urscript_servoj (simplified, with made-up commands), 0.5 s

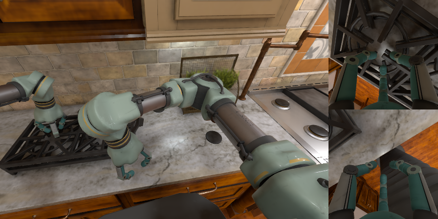R joints 88 5 -82 118 141 -132 -43, 337 20 159, 2 -12 -99, -91 -41 3, 34, tips 0 -25 147, 22 13 147, -21 13 147. L joints 99 35 -114 68 -119 98 -33, 613 357 109, 2 26 -97, 82 -56 -13, 35, tips 0 26 147, 22 -13 146, -22 -13 146. Torso joints 459. Base. Head -14 41. Camera 108 -17 587, 72 -19 -66, -25 -97 0
right: servoj([1.5280, 0.0889, -1.4368, 2.0632, 2.4610, -2.3049, -0.7466])
right: rq_move(194)
right: set_thumb([0.000, -0.025, 0.147])
right: set_index([0.022, 0.013, 0.147])
right: set_middle([-0.021, 0.013, 0.147])
left: servoj([1.7252, 0.6065, -1.9976, 1.1826, -2.0812, 1.7109, -0.5677])
left: rq_move(192)
left: set_thumb([0.000, 0.026, 0.147])
left: set_index([0.022, -0.013, 0.146])
left: set_middle([-0.022, -0.013, 0.146])
set_torso([0.459])
set_base([0.000, 0.000, 0.0000])
set_head([-0.2495, 0.7213])

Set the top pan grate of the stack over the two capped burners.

right: servoj([1.4182, 0.0513, -1.3468, 1.4792, 2.3000, -2.4171, -1.2655])
right: set_middle([-0.021, 0.013, 0.146])
left: servoj([1.7291, 0.6082, -1.9972, 1.1858, -2.0820, 1.7114, -0.5669])
left: set_thumb([0.000, 0.027, 0.146])
left: set_index([0.023, -0.013, 0.146])
set_torso([0.456])
set_base([0.000, 0.000, 0.0001])
